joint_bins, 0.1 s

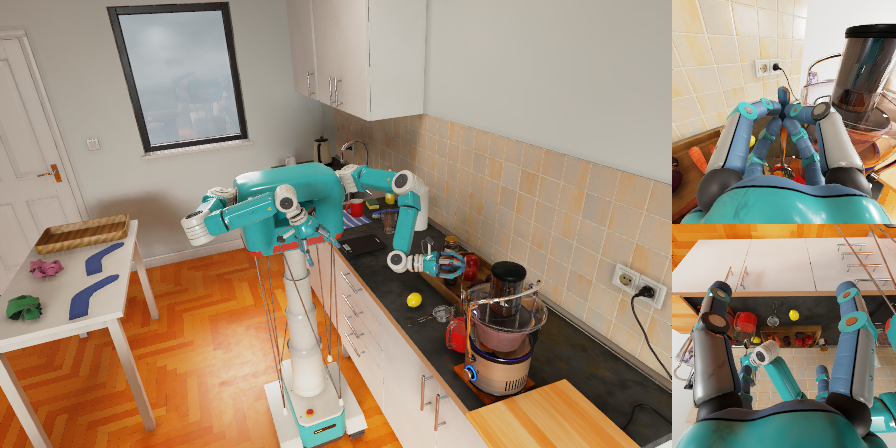R joints 90 39 -58 96 104 -80 -57, 434 -6 394, 0 43 -90, -70 65 31, 126, tips 0 -73 123, 72 0 123, 0 72 123, -72 0 123. L joints 95 43 -127 85 -154 97 94, 629 420 315, 63 77 6, 51 -47 73, 9, tips 0 10 121, 13 0 123, 0 -12 122, -8 0 120. Torso joints 608. Base. Camera 1600 -344 1046, -86 29 -43, 35 93 -6

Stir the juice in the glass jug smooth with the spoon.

128 128 128 128 128 128 128 255 128 128 128 128 128 128 128 128 128 128 128 128 121 124 128 121 126 128 131 0 128 128 128 128 128 128 128 128 128 128 128 128 128 128 128 128
